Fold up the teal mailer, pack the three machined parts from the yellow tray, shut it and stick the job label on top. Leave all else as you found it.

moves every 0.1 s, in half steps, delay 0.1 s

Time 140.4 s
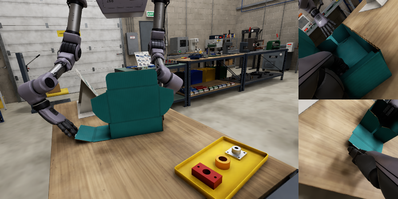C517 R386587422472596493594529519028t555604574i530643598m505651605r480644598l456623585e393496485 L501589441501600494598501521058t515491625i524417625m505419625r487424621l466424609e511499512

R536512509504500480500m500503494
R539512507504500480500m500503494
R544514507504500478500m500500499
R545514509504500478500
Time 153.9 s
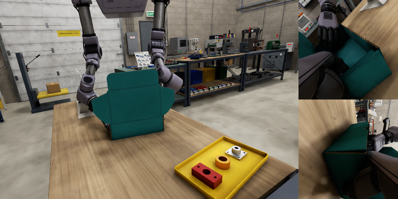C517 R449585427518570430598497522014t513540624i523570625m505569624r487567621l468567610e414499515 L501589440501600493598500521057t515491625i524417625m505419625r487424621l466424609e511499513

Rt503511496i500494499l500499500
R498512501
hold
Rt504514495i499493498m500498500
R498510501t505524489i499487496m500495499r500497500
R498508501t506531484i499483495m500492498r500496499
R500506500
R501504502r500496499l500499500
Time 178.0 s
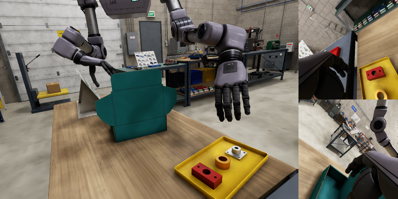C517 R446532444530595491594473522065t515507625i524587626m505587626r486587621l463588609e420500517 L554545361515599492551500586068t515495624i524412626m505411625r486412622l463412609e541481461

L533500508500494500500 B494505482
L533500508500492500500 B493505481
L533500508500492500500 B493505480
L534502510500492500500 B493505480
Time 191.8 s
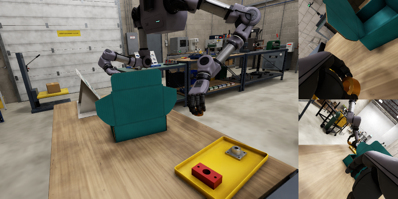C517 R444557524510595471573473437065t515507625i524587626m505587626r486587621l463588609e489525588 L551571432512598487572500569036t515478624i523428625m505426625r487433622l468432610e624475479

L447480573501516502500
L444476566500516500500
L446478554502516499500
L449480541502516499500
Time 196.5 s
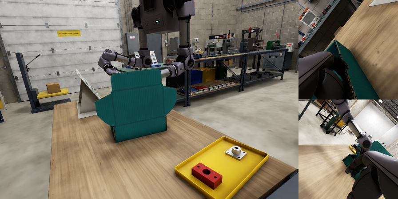C517 R444557524510595471573473437065t515507625i524587626m505587626r486587621l463588609e489525588 L477587443506598484594500535055t515488624i524419625m505417626r486421622l465421610e554523513

hold
Ll500499500
hold
L500488500
L500468500
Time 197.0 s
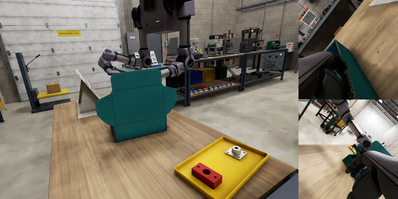C517 R444557524510595471573473437065t515507625i524587626m505587626r486587621l463588609e489525588 L478587443506598484594500535061t515491624i524416625m505415626r486415622l464415610e554523513

L500450500
L500436500
L502432499
L502436499
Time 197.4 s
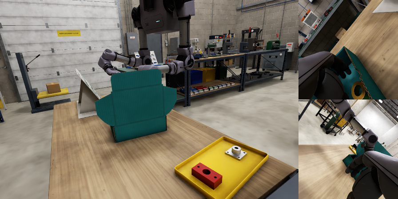C517 R444557524510595471573473437065t515507625i524587626m505587626r486587621l463588609e489525588 L478573443506598484594500535061t515491624i524416625m505415626r486415622l464415610e554523515

L507452501
L521466501
L543480501500498500500
L565486501499496498500
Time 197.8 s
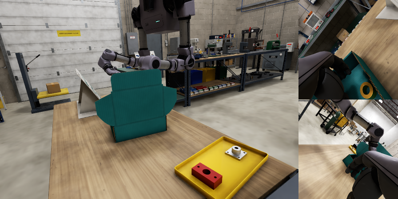C517 R444557524510595471573473437065t515507625i524587626m505587626r486587621l463588609e489525588 L481565444506598483594500535061t515491624i524416625m505415626r486415622l464415610e556523516

L582488503499496498500
L594490504499494498500
L596492508499494498500
L587496512501494497500
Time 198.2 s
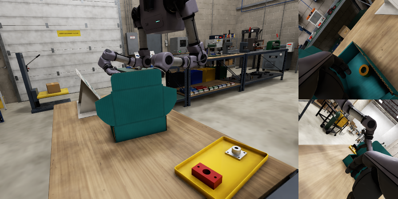C517 R444557524510595471573473437065t515507625i524587626m505587626r486587621l463588609e489525588 L499563445508598483592499539061t515491624i524416625m505415626r486415622l464415610e574519515

L582498517502492499500
L579502523504490500500
L579506528506490499500
L578506530507488501500
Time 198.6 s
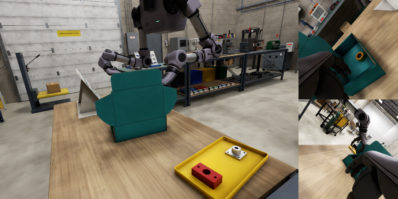C517 R444557524510595471573473437065t515507625i524587626m505587626r486587621l463588609e489525588 L517562449509599486590498545061t515491624i524416625m505415626r486415622l464415610e596509515

L576508531510488502500
L570510528510488502500
L559512520508490503500
L541514511505492502500
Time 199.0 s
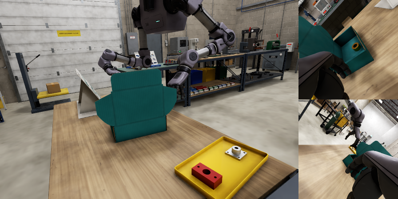C517 R444557524510595471573473437065t515507625i524587626m505587626r486587621l463588609e489525588 L533564456509599493585496552061t515491624i524416625m505415626r486415622l464415610e613493514

L529520492
L522526469496502497500
L521532440489506492500
L522536419486508489500
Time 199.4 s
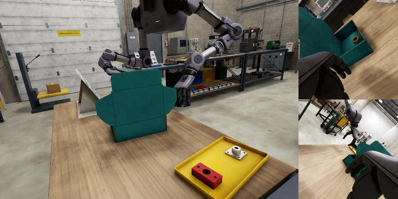C517 R444557524510595471573473437065t515507625i524587626m505587626r486587621l463588609e489525588 L540570451511599492585495553061t515491624i524416625m505415626r486415622l464415610e620486503

L523536408484508490500
L521526404486508494500
L519518408491506496500
L515508410
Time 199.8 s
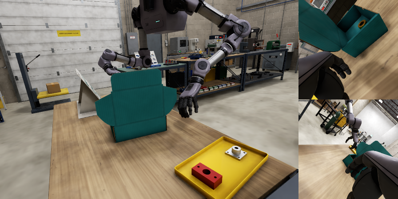C517 R444557524510595471573473437065t515507625i524587626m505587626r486587621l463588609e489525588 L546576430516597482587495548061t515491624i524416625m505415626r486415622l464415610e619484483

L511500414
L505498417498498501500
L502500414
L500500415
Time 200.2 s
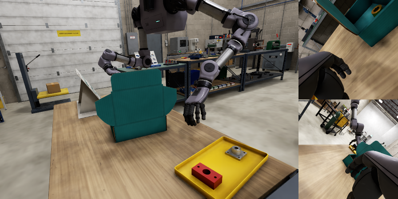C517 R444557524510595471573473437065t515507625i524587626m505587626r486587621l463588609e489525588 L547576413515597482587495549061t515491624i524416625m505415626r486415622l464415610e617481469

L495498411498498501500
L492498408
L487496408498496501500
L485496409498496501500
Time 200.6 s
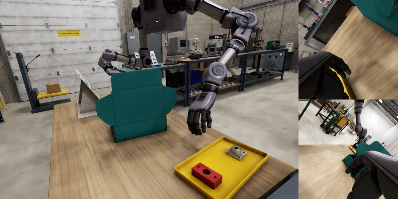C517 R444557524510595471573473437065t515507625i524587626m505587626r486587621l463588609e489525588 L546576391515597482586496551061t515491624i524416625m505415626r486415622l464415610e610483458

L483496408498496501500
L480494407498494501500
L477492404496492502500
L474490403496492502500
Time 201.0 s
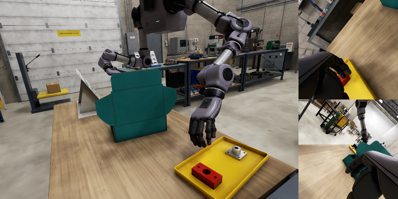C517 R444557524510595471573473437065t515507625i524587626m505587626r486587621l463588609e489525588 L543574373514597482585498553061t515491624i524416625m505415626r486415622l464415610e602487452

L469490403496490502500
L468488404496490502500
L472490427498492501500
L485494465
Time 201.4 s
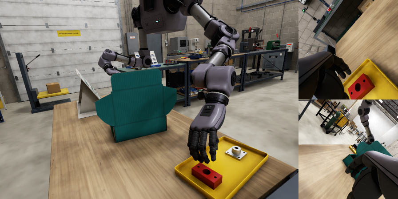C517 R444557524510595471573473437065t515507625i524587626m505587626r486587621l463588609e489525588 L536572351513597481580500559061t515491624i524416625m505415626r486415622l464415610e580496443

L499502494
hold
hold
L498526501499498498500t500498500i500501500r500502500l500502500
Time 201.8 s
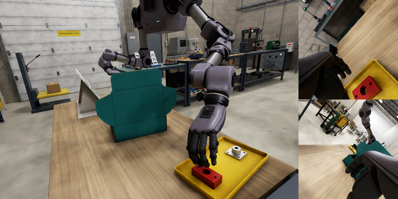C517 R444557524510595471573473437065t515507625i524587626m505587626r486587621l463588609e489525588 L536572350514597481580500560061t515491624i524416625m505415626r486415622l464415610e578496443

L499554503t500493500i500503500m500502499
L497564504t500498500i500501500r500501500l500500499
L500556500t500496500i500502500r500501500l500501500
L500534500t500502500m500501500
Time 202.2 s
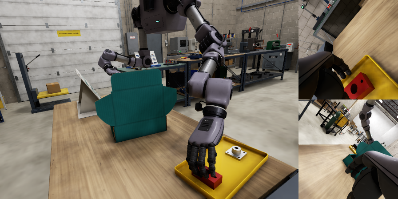C517 R444557524510595471573473437065t515507625i524587626m505587626r486587621l463588609e489525588 L536584350515597481580500560055t515487624i524417625m505417625r486417622l464416609e568501443

Ll500501500
hold
hold
L500506500t500498500i500502500m500501500r500502500l500501500
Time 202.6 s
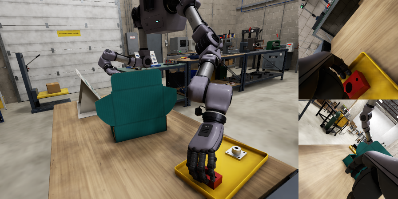C517 R444557524510595471573473437065t515507625i524587626m505587626r486587621l463588609e489525588 L536585350515597481580500560056t515489624i524418625m505417625r486417622l465418609e566501443

L500510500t500495500i500505500m500505500r500505500l501505500
hold
L499502498t500495500i500505500m500505500r500505500l501505500
Lt500496500i500505500m500505500r500506500l501505500
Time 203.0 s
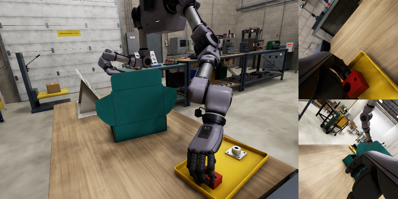C517 R444557524510595471573473437065t515507625i524587626m505587626r486587621l463588609e489525588 L536587350515597481580500560047t515485624i523423625m505422625r486422622l465422609e565501442

L500500500t500496500i500505500r500506500l501505500
Lt500496500i500505500m500504500r501506499l501505500
Lt500496500i500505500m500504500r501506499l501505500
Lt500499500i500501500m500504500r501506500l501505500
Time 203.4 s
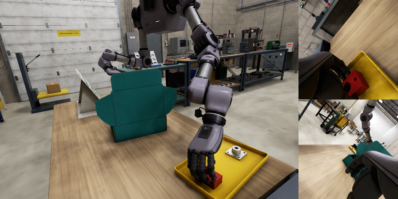C517 R444557524510595471573473437065t515507625i524587626m505587626r486587621l463588609e489525588 L536587350515597481580500560039t515481624i523428626m505427625r487428622l467428609e564501442

Lt500501500i500499500m500504500r500501500l501505500
Lm500505500r500499500l501505500
Lt501486497i499508498m500502499r500503499l500502500
Lt502472493i499515496m500504498
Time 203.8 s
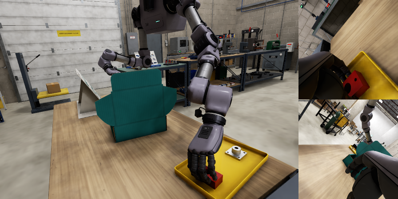C517 R444557524510595471573473437065t515507625i524587626m505587626r486587621l463588609e489525588 L536587350515597481580500560039t515482625i523427626m505430625r487429622l468434609e564501442

Lt503462487i498520494m500507497r500505499
Lt503464488m500509497
Lr500505499l500501500
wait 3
L500480500
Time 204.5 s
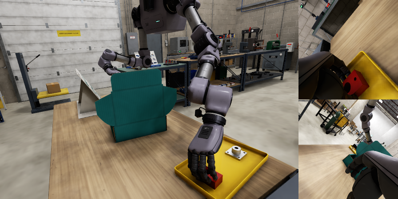C517 R444557524510595471573473437065t515507625i524587626m505587626r486587621l463588609e489525588 L536587350515597481580500560034t515479624i523430625m505430625r487430622l468435609e565501442

L500458500
L504440498
L501432502
L503454514
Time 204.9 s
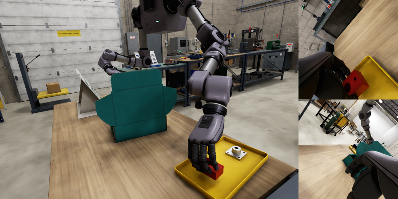C517 R444557524510595471573473437065t515507625i524587626m505587626r486587621l463588609e489525588 L536577350515597481580500561034t515479624i523430625m505429625r487430622l468435609e573500443

L507486532501502502500
L512504550503504501500
L514504560502504499500
L519502569501504497500
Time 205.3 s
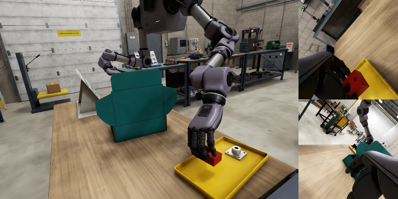C517 R444557524510595471573473437065t515507625i524587626m505587626r486587621l463588609e489525588 L538574358515597481581499559034t515479624i523430625m505429625r487430622l468435609e585496446

L520502580502506499500
L520504589502506499500
L519504591502506499500
L519504600502506499500
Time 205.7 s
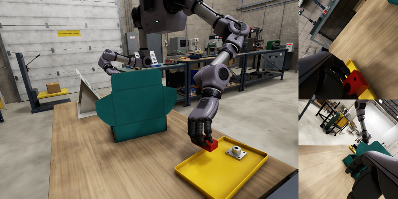C517 R444557524510595471573473437065t515507625i524587626m505587626r486587621l463588609e489525588 L542575379516597481583498555034t515479624i523430625m505429625r487430622l468435609e603489455

L520504602502506499500
L518504603502506499500
L514504603502506499500
L511504602504506498500
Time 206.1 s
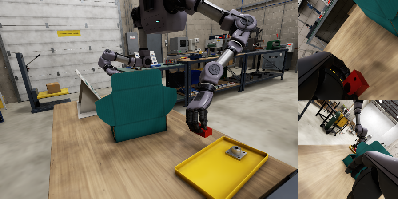C517 R444557524510595471573473437065t515507625i524587626m505587626r486587621l463588609e489525588 L545575399516597480585497552034t515479624i523430625m505429625r487430622l468435609e611484461

L509504603
L506502597502504499500
L501500596
L493496593503500501500
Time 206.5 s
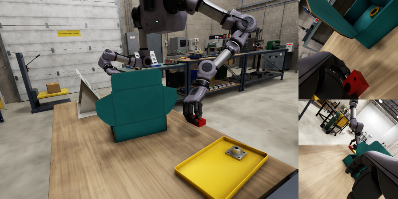C517 R444557524510595471573473437065t515507625i524587626m505587626r486587621l463588609e489525588 L546576421516597481587495549034t515479624i523430625m505429625r487430622l468435609e618482473

L488492591506498504500
L482482594512496505500
L479472591513494507500
L476466586515492508500
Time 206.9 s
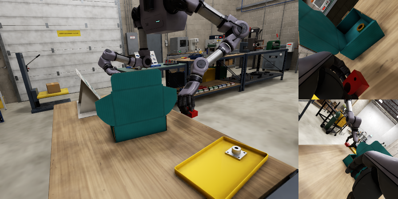C517 R444557524510595471573473437065t515507625i524587626m505587626r486587621l463588609e489525588 L542572444513598487586495551034t515479624i523430625m505429625r487430622l468435609e620486497

L475464575515494508500
L469468549
L456472524502502504500
L432476498496508502500
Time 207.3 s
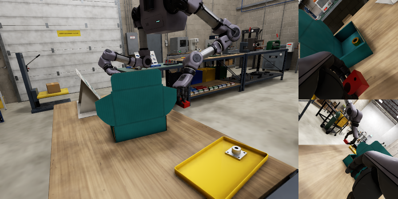C517 R444557524510595471573473437065t515507625i524587626m505587626r486587621l463588609e489525588 L535565456509599493585496553034t515479624i523430625m505429625r487430622l468435609e616490512

L417482477493514499500
L407488466490516498500
L402490462490514498500
L405494463492512497500
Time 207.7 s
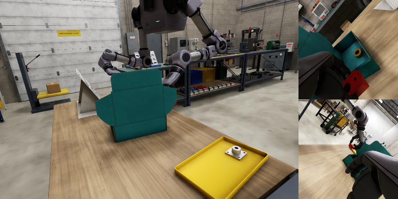C517 R444557524510595471573473437065t515507625i524587626m505587626r486587621l463588609e489525588 L518563450509599487589498545034t515479624i523430625m505429625r487430622l468435609e602504515

L409496461493510499500
L408498459494508501500
L406502460496506500500
L407504462496506500500r500506498
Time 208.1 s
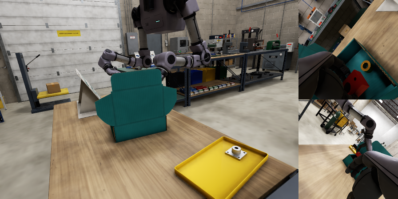C517 R444557524510595471573473437065t515507625i524587626m505587626r486587621l463588609e489525588 L498563441509598481592499538034t515479624i523430625m505429625r487430622l468435609e579518512

L410504463496504500500
L415506464496504500500
L423508467497504499500
L437512473498504501500
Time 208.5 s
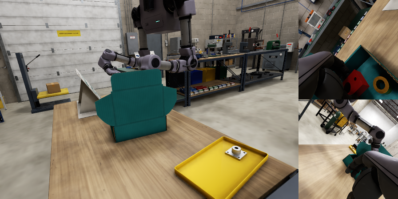C517 R444557524510595471573473437065t515507625i524587626m505587626r486587621l463588609e489525588 L478564433509597478594499535034t515479624i523430625m505430625r487430621l468435609e557524506

L456518480498502501500
L478536491
L492554497
L500568500
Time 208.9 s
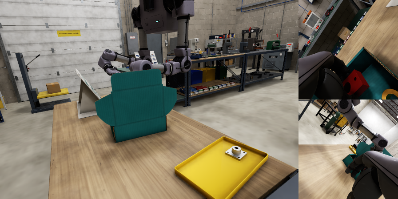C517 R444557524510595471573473437065t515507625i524587626m505587626r486587621l463588609e489525588 L470570429509597478594499534034t515479624i523430625m505430625r487430621l468435609e547525501

L503574501
L500564500
L500546500
L502524499
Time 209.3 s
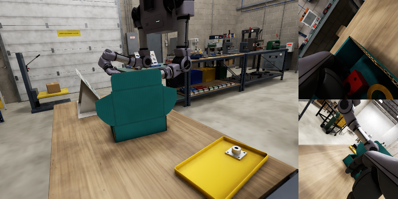C517 R444557524510595471573473437065t515507625i524587626m505587626r486587621l463588609e489525588 L470585429508597478594500534034t515479624i523430625m505430625r487430621l468435609e547525501

hold
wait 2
Lt501482496i499510498m500505499r500503499
Lt499500500i500501500m500501500r500501500
Lt500501500i500499500m500499500r500499500l500499500
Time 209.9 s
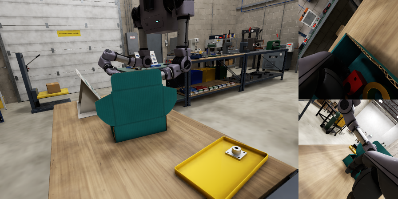C517 R444557524510595471573473437065t515507625i524587626m505587626r486587621l463588609e489525588 L470587429508597478594500534035t515480624i523429625m505429625r487430621l468435609e547525500

hold
Lt500499500i500499500m500499500r500498500l500498500
Lt500500499i500499500m500498500l500498500
Lt500504500i500495500m500495500r500495500l499495500
Lt500508500i501491500m500492500r499492500l498489500
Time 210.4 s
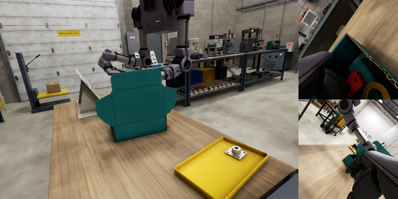C517 R444557524510595471573473437065t515507625i524587626m505587626r486587621l463588609e489525588 L470587429508597477594500534041t515482624i523427625m505426625r487427622l468432609e547525500

Lt500509500i501490500m500491500r499490500l497486500
Lt500505500i501494500m500494500
Lt500501500i500498500l499494500
hold
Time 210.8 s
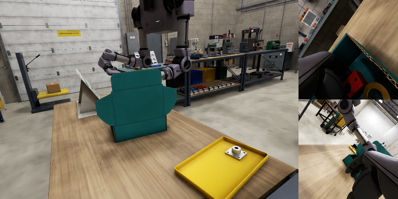C517 R444557524510595471573473437065t515507625i524587626m505587626r486587621l463588609e489525588 L470587429508597478594500534056t515489624i524418625m505418625r486418621l464417609e547525500

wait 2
L500488500
L500468500
L500448500
L500434500
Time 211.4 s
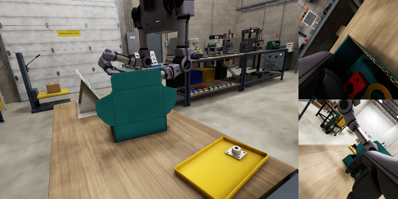C517 R444557524510595471573473437065t515507625i524587626m505587626r486587621l463588609e489525588 L470584429508597477594500534056t515489624i524418625m505418625r486418621l464417609e547525501

L500432500
L500438500
L505452502
L515468508
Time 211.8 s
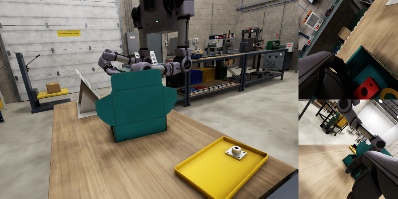C517 R444557524510595471573473437065t515507625i524587626m505587626r486587621l463588609e489525588 L470570429508597477594500534056t515489624i524418625m505418625r486418621l464417609e547525502

L535482516503498501500
L555488524505496502500
L574488532505494502500
L587490535504494500500
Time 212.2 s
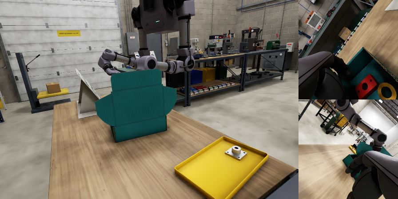C517 R444557524510595471573473437065t515507625i524587626m505587626r486587621l463588609e489525588 L479564433507598480593500536056t515489624i524418625m505418625r486418621l464417609e559524506

L593492538505494502500
L597494541505492502500
L596496539503490501500
L590498536503490501500
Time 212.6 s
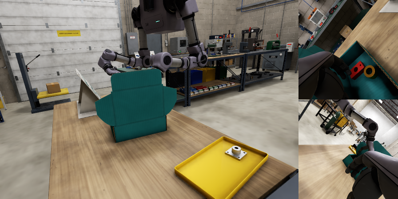C517 R444557524510595471573473437065t515507625i524587626m505587626r486587621l463588609e489525588 L497562441507598483592500540056t515489624i524418625m505418625r486418621l464417609e576519511

L582500530503490501500
L579502528502488499500
L577504524500484500500
L573506521500482500500
